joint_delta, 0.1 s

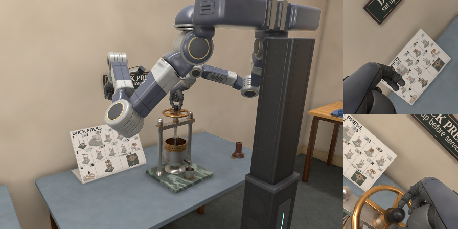R joints 35 48 -80 101 21 -81 52, 509 -83 394, 0 0 -100, 100 7 0, 19, tips 14 23 124, 15 71 125, 6 43 73, -10 41 64, -22 40 57. L joints 66 47 -67 106 47 -80 3, 497 262 447, 1 0 -100, -96 29 -1, 54, tips 15 -12 124, 24 -82 125, 6 -81 125, -10 -40 66, -21 -39 59. Torso joints 835. Base. Camera -518 770 740, 75 -60 -28, -62 -78 2

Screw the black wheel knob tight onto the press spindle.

R571532477489655630263501t500500500i500500500m500500501r500500501l500500502 L500500500499500501500499t500501500i500500500m500499500r500500499l500500500 B500500500
